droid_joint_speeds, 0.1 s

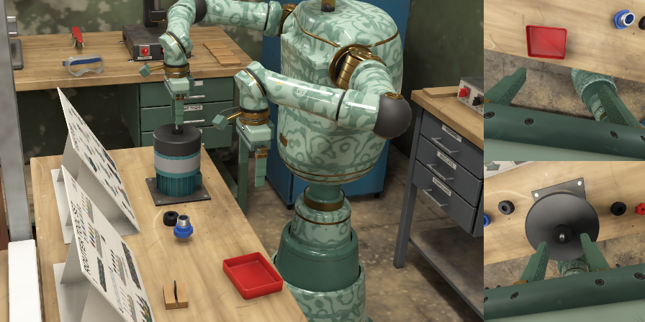R joints 103 15 -98 91 131 -102 106, 457 -28 232, -1 0 -100, 0 -100 0, 49. L joints 111 79 -99 119 136 -118 79, 372 383 263, 0 0 -100, 0 -100 0, 110. Torso joints 399. Base. Camera 822 1706 979, -27 -85 -45, -96 29 4

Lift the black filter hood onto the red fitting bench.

[-0.06, -0.04, -0.01, -0.04, -0.07, 0.03, -0.01, 0.56, 0.00, 0.01, 0.00, -0.01, 0.00, 0.00, -0.02, 0.00, 0.000, 0.000, 0.000, 0.00]
